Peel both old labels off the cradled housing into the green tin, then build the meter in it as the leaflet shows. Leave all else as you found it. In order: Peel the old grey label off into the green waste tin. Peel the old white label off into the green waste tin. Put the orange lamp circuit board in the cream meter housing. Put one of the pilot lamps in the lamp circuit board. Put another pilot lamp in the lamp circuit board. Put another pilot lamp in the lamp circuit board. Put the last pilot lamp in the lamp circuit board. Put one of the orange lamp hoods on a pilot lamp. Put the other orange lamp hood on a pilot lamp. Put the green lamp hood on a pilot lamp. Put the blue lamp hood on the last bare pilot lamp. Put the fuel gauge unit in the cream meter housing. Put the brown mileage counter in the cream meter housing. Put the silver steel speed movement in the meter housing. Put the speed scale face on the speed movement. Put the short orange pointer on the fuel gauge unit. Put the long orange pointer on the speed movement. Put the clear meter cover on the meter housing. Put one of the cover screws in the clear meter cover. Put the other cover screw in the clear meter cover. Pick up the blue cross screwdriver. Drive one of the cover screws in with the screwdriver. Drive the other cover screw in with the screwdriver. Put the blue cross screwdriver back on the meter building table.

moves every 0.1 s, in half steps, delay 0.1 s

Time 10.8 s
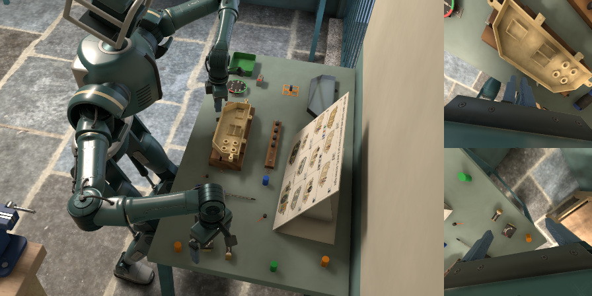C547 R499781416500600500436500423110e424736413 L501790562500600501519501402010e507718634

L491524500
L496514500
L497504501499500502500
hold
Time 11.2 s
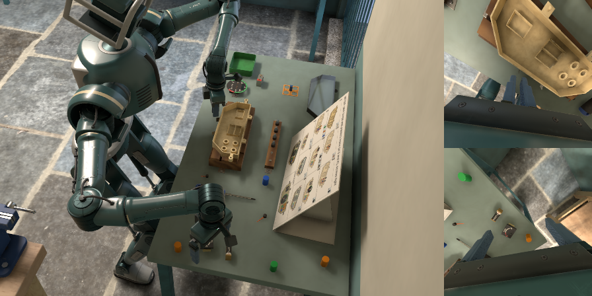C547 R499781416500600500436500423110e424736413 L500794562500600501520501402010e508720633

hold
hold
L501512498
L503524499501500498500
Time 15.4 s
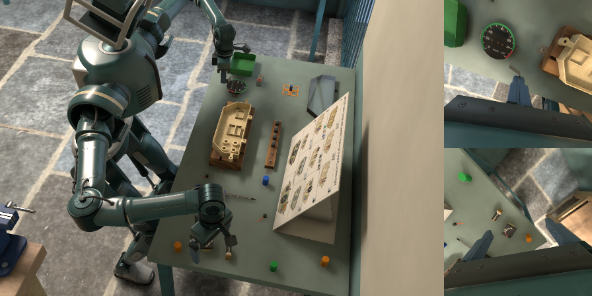C547 R499781416500600501436500423110e424737413 L508792611500600499500499400000e468732674

L528500595502488501500
L528500595502488501500
L528500595503490499500
L527502597501490498500
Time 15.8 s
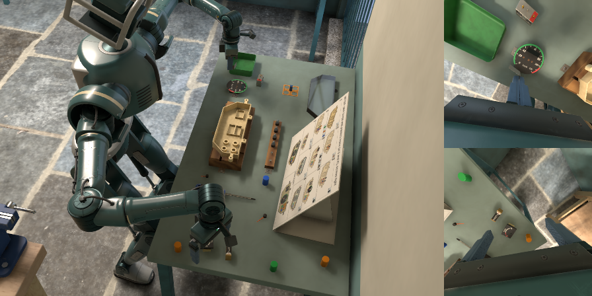C547 R499781416500600501436500423110e424737413 L513792629500600499508499400000e457736678

L528508595501488498500
L526516590503488499500
L522526576502488501500
L517534557500490500500
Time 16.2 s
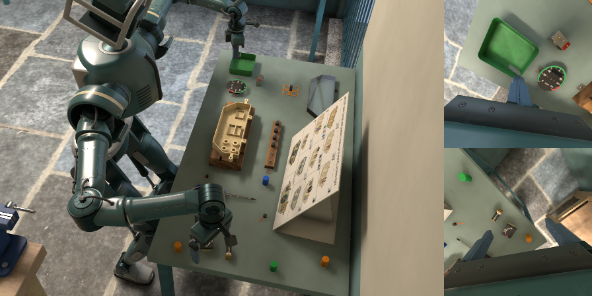C547 R499781416500600501436500423110e424737413 L519795651500600500518500402000e449739679

L510530535501494498500
L506520519
L503510506
hold
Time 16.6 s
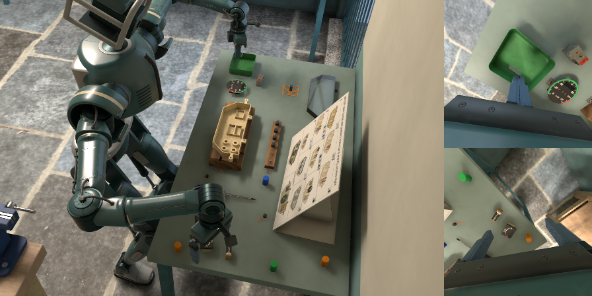C547 R499781416500600500436500423110e424737413 L520800657500600500520500402000e449739679

hold
hold
hold
L499514497
L497530496
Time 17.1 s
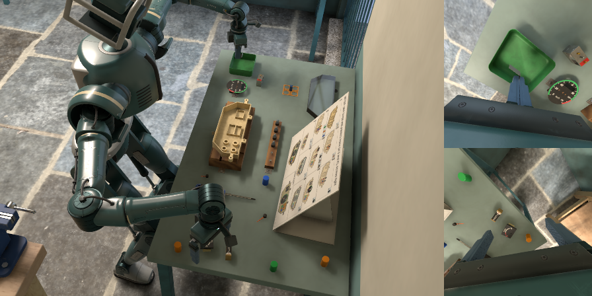C547 R499781416500600500436500423110e424737413 L520802656500600500520500402000e449739679

L499542497
L501544498
L500538500
L498526499
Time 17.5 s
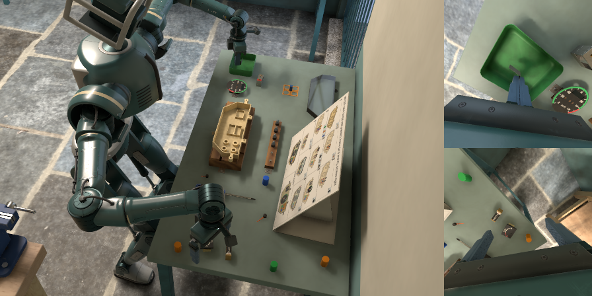C547 R499781416500600500436500423110e424737413 L520810656500600500520500402000e451738679

L498514499
L500504500500500500522
hold
hold
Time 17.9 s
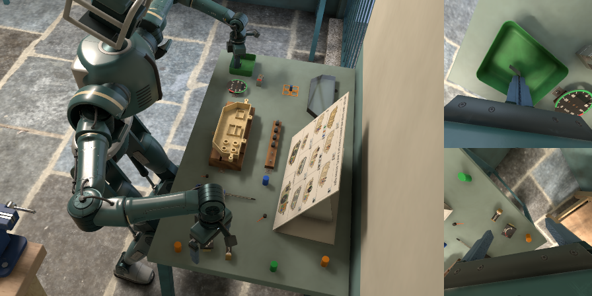C547 R499781416500600500436500423110e424737413 L520812656500600501520500402011e451738679

hold
hold
hold
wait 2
L500492500
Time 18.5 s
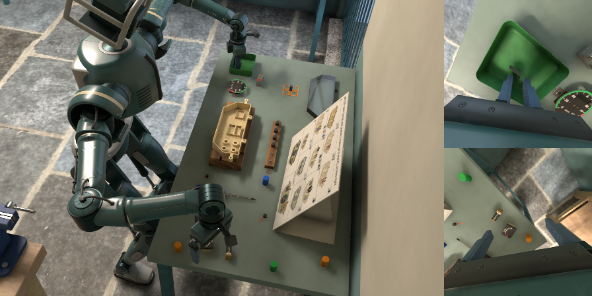C547 R499781416500600500436500423110e424737413 L520812656500600500520500402022e451738679

L500482500
L500466500
L499450497500500500488
L496432482
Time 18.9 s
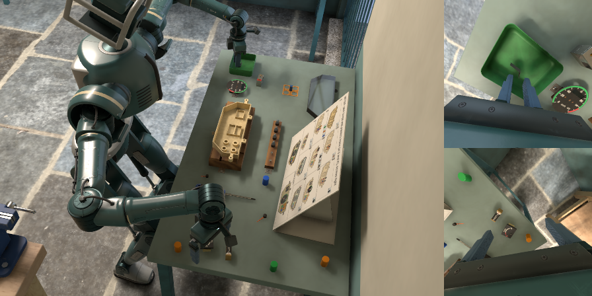C547 R499781416500600500436500423110e424737413 L520805656500600500520500402017e450738679

L492422461
L487440436
L482466417499500502500
L480486407
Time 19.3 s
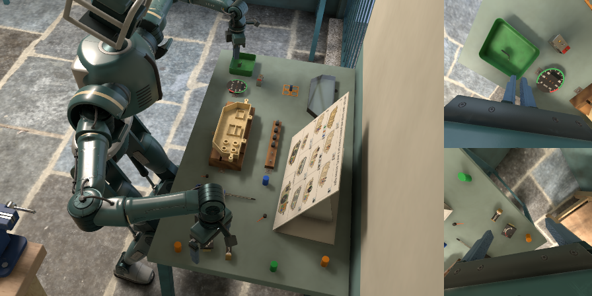C547 R499781416500600500436500423110e424737413 L517792643500600500520500402010e452737679

L479496402
L477502401
L479502402
L479500402
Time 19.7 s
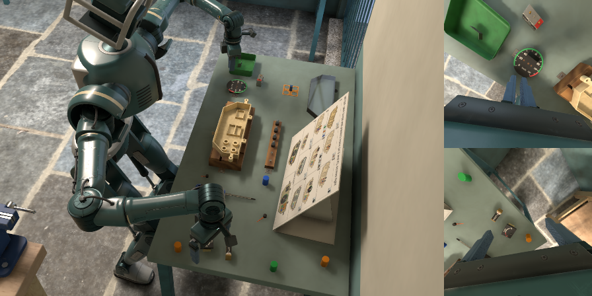C547 R499781416500600500436500423110e424737413 L513792623500600501520501402010e459735677

L479500402e571476471
L478500403e574470465
L479500402497500501500
L479500402
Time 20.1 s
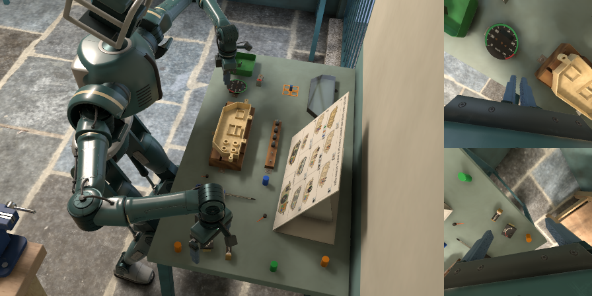C547 R499781416500600500436500423110e424736413 L509792602500600501520501402010e475730671

L477500401
L477500401
L479500402e578480413
L479500402e571482409
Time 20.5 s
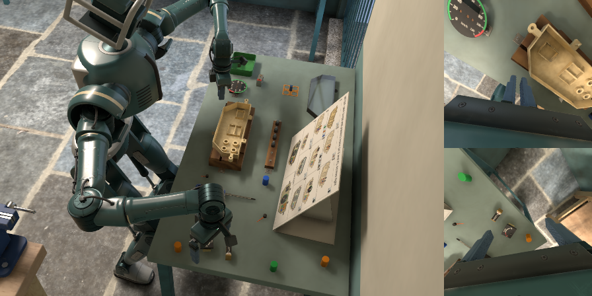C547 R499781416500600500436500423110e424737413 L503792577500600500520500402010e498725651

L478500403e562486404
L479500402e554490397
L480500404499500502500e544494399
L482502417e531498410
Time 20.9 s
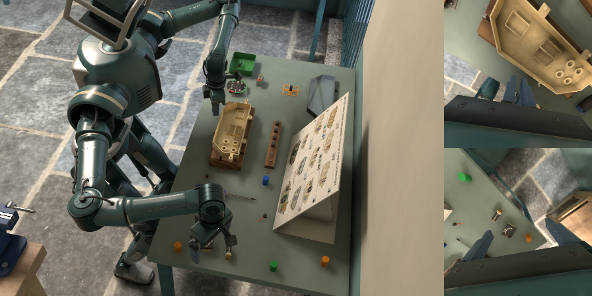C547 R499781416500600500436500423110e424737413 L499792555500600500520500402010e510722628

L484504430e522502423
L489508453e513506448
L496512475e507506479
L499510490e503506490
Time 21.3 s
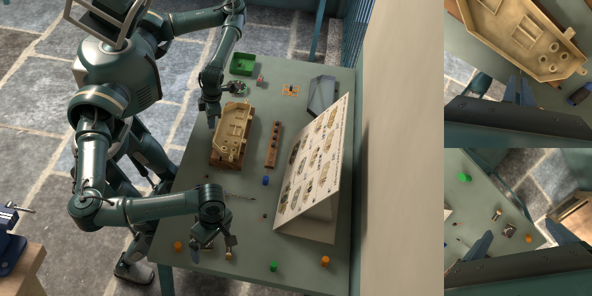C547 R499781416500600500436500423110e424737413 L496793544500600500520500402010e514723615

hold
hold
hold
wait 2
L502510501
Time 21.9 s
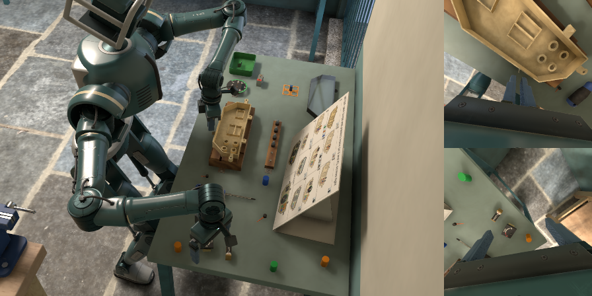C547 R499781416500600500436500423110e424737413 L496794544500600500520500402010e514724615

L504522502
L502530501
L500530500
L501524498
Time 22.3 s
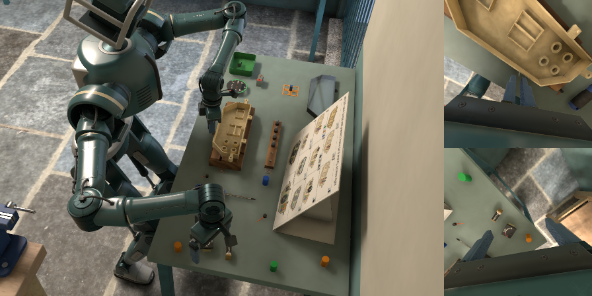C547 R499781416500600500436500423110e424737413 L496799544500600500520500402010e514727615

L500520500
hold
L500502500
L500500500500500500490
